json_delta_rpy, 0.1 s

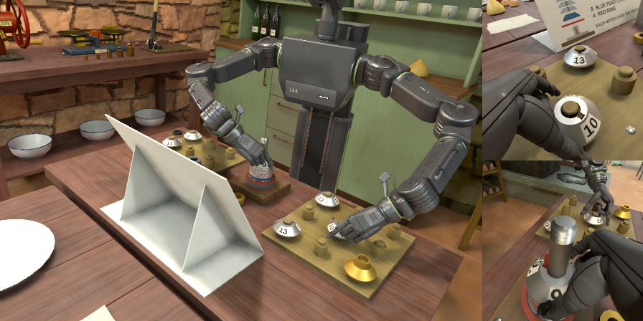R 466 6 860, -52 9 -85, 18 98 0, 44, tips 13 1 105, 12 79 106, 6 37 53, -9 36 47, -19 35 43. L 548 304 792, -23 -48 -85, -90 43 0, 58, tips 12 9 104, 12 -87 104, 5 -36 62, -9 -34 56, -18 -33 50. Base. Camera 1342 441 1346, -78 -45 -45, -53 84 8

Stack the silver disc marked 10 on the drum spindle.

{"right": {"position": {"x": 0.0, "y": 0.3, "z": -0.4}, "grip": 0.37, "thumb": {"thumb_x": -0.1, "thumb_y": -3.9, "thumb_z": -0.2}, "index": {"index_x": -0.2, "index_y": 3.6, "index_z": -0.6}}, "left": {"position": {"x": -0.9, "y": -1.2, "z": 0.4}, "grip": 0.62, "thumb": {"thumb_x": 0.0, "thumb_y": -5.5, "thumb_z": 0.5}, "index": {"index_x": 0.0, "index_y": 4.2, "index_z": 0.4}}}
